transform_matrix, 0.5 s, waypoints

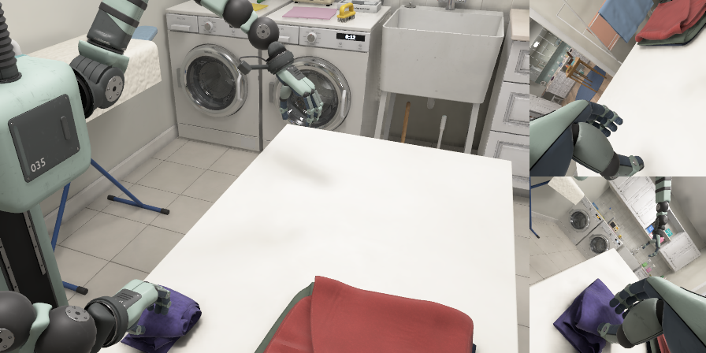R 433 -162 55, 0 37 -93, 1 93 37, 25, tips 13 21 105, 18 58 105, 3 58 105, -10 59 102. L 497 370 196, 0 1 -100, -99 16 0, 49, tips 12 -8 105, 18 -70 106, 3 -70 105, -11 -71 102. Base. Camera 825 -594 640, -34 79 -51, 92 39 -1
right matrix: -1.000 0.011 -0.004 0.433 0.009 0.928 0.372 -0.162 0.007 0.372 -0.928 0.055; gripper: 0.025; thumb: 0.013 0.021 0.105; index: 0.018 0.058 0.105; middle: 0.003 0.058 0.105; ring: -0.010 0.059 0.102
left matrix: -0.162 -0.987 0.001 0.497 -0.987 0.162 0.008 0.370 -0.008 0.001 -1.000 0.196; gripper: 0.049; thumb: 0.012 -0.008 0.105; index: 0.018 -0.070 0.106; middle: 0.003 -0.070 0.105; ring: -0.011 -0.071 0.102
base: 0.000 0.000 0.000

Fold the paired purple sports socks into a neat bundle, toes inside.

right matrix: -1.000 0.021 0.000 0.433 0.020 0.964 0.264 -0.192 0.006 0.264 -0.965 0.055; gripper: 0.027; thumb: 0.012 0.020 0.105; index: 0.018 0.060 0.105; middle: 0.003 0.059 0.105
left matrix: -0.162 -0.987 0.001 0.497 -0.987 0.162 0.007 0.370 -0.007 0.000 -1.000 0.195; gripper: 0.050; thumb: 0.013 -0.008 0.105; middle: 0.003 -0.071 0.105; ring: -0.011 -0.070 0.102
